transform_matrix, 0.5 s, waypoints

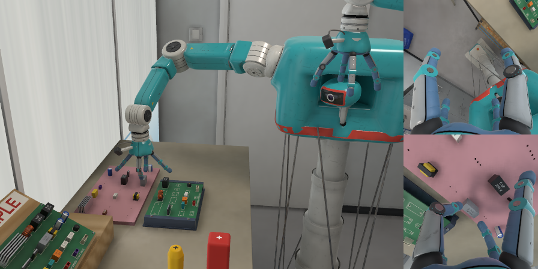R 154 -650 907, -1 4 -100, -100 -9 0, 43, tips 0 -28 123, 95 0 110, 0 28 123, -94 0 110. L 349 -56 1304, 0 0 -100, 0 -100 0, 126, tips 0 73 123, 73 0 123, 0 -73 123, -73 0 123. Base. Camera 1305 -225 1512, -92 -17 -35, -19 98 2
right matrix: 0.087 -0.996 -0.006 0.154 -0.995 -0.087 0.038 -0.650 -0.039 0.003 -0.999 0.907; gripper: 0.043; thumb: 0.000 -0.028 0.123; index: 0.095 0.000 0.110; middle: 0.000 0.028 0.123; ring: -0.094 0.000 0.110
left matrix: 1.000 0.000 -0.001 0.349 0.000 -1.000 0.000 -0.056 -0.001 0.000 -1.000 1.304; gripper: 0.126; thumb: 0.000 0.073 0.123; index: 0.073 0.000 0.123; middle: 0.000 -0.073 0.123; ring: -0.073 0.000 0.123
base: 0.000 0.000 0.000

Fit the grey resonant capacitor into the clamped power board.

right matrix: 0.091 -0.996 -0.005 0.155 -0.995 -0.091 0.034 -0.650 -0.034 0.002 -0.999 0.901; gripper: 0.041; thumb: 0.000 -0.026 0.123; index: 0.096 0.000 0.108; middle: 0.000 0.026 0.123; ring: -0.096 0.000 0.108
left matrix: 1.000 0.000 0.000 0.349 0.000 -1.000 0.000 -0.056 0.000 0.000 -1.000 1.304
